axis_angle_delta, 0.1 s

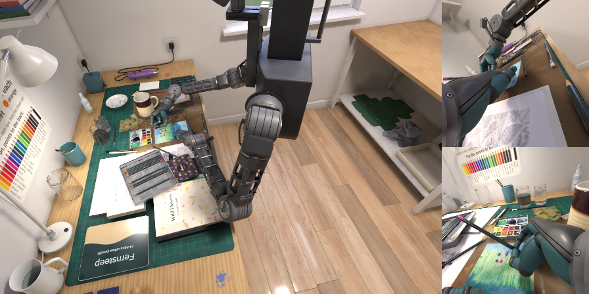R 598 -55 768, -23 67 -71, 95 32 -1, 0, tips 18 37 106, 19 53 108, 7 45 63, -10 43 56. L 424 -3 726, 19 -18 -97, -71 66 -26, 21, tips 55 -104 75, 24 -134 108, 5 -146 109, -15 -135 107. Base. Camera 23 804 1678, 18 -64 -75, -98 -22 -5

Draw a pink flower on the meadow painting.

right position: 0.0 0.5 0.0; rotation: 0.55 0.69 0.46 0.1; thumb: 0.2 1.6 -1.0; index: 0.3 -1.4 -0.9; ring: 0.0 0.0 0.0
left position: -0.5 0.3 -1.2; rotation: 0.66 0.75 0.03 3.4; gripper: 0.6; thumb: 0.0 0.0 0.0; index: 0.0 0.9 0.7; middle: 0.0 0.2 0.2; ring: 0.0 0.4 0.3
